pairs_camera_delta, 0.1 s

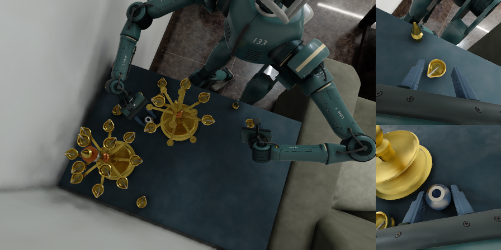R -172 -20 1126, 57 64 52, -68 72 -14, 48. L 269 -2 1072, 6 -47 88, 99 11 -1, 54. Base. Camera 1120, 0 -20 -98

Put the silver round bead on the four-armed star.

R: position x=+0 y=+0 z=+0 grip=-40 | base forward=+0 left=+0 turn_left=+0.0
